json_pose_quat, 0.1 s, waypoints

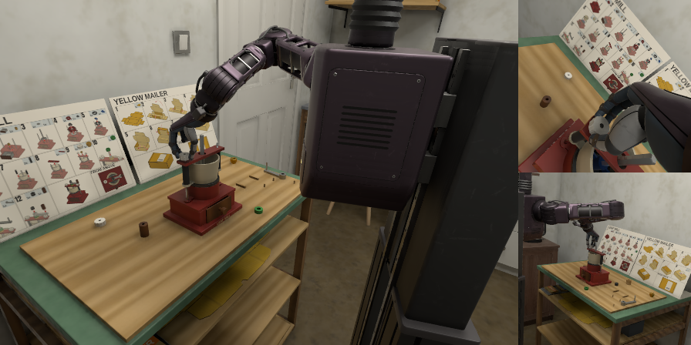R 428 -179 219, -1 1 -100, 98 -18 -1, 20, tips 12 21 104, 21 53 105, 5 53 105, -8 35 47, -18 35 43. Base. Camera 103 488 523, 17 -88 -43, -98 -22 5
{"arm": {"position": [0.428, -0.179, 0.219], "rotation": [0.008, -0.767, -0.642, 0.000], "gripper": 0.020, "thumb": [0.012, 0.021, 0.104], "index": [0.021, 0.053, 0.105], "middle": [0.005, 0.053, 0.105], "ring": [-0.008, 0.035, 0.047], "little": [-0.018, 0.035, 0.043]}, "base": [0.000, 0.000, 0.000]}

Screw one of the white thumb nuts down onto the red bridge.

{"arm": {"position": [0.428, -0.179, 0.220], "rotation": [0.003, -0.946, -0.323, 0.001], "gripper": 0.005, "thumb": [0.014, 0.031, 0.102], "index": [0.019, 0.045, 0.103], "middle": [0.005, 0.046, 0.103], "ring": [-0.008, 0.034, 0.048], "little": [-0.018, 0.034, 0.043]}}
